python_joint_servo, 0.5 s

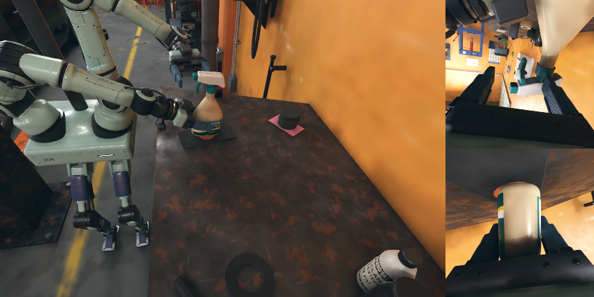R joints -57 60 21 84 -124 -3 88, 97 492 72, -12 88 -47, -99 -11 5, 63. L joints 79 -31 -22 137 82 82 -125, 109 455 236, 96 23 -19, -23 97 -1, 82. Torso joints 285. Camera 744 411 559, -71 16 -69, 17 98 6
right.servo_j([-0.990, 1.044, 0.375, 1.468, -2.172, -0.048, 1.538])
right.gripper.move(0.063)
left.servo_j([1.373, -0.546, -0.391, 2.393, 1.435, 1.431, -2.180])
left.gripper.move(0.082)
torso.move(0.285)

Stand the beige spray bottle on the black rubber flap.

right.servo_j([-0.979, 1.049, 0.408, 1.484, -2.197, -0.008, 1.503])
right.gripper.move(0.053)
left.servo_j([1.370, -0.543, -0.436, 2.382, 1.405, 1.484, -2.183])
